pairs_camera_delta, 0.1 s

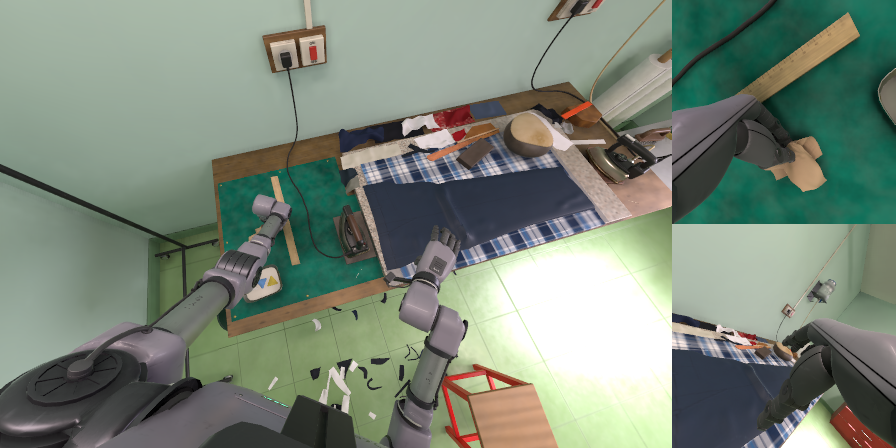R 271 67 658, 28 -13 95, 46 -85 -26, 96, tips 15 -12 123, 26 105 124, 5 106 125, -16 106 122, -40 102 103. L -312 48 992, -66 50 56, -65 -1 -76, 0, tips 15 -37 126, 21 -53 126, 5 -51 127, -11 -47 122, -28 -49 109. Base. Camera 963, 0 -36 -93

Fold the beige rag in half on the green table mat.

R: position x=+0 y=+0 z=+0 | L: position x=+0 y=+0 z=+0 rotation rx=+0.1 ry=+0.1 rz=+0.0 thumb thumb_x=+1 thumb_y=-10 thumb_z=-3 index index_x=+0 index_y=+5 index_z=-2 middle middle_x=+0 middle_y=+3 middle_z=-2 ring ring_x=+0 ring_y=-1 ring_z=+0 little little_x=+0 little_y=-1 little_z=+0 | base forward=+0 left=+0 turn_left=+0.0
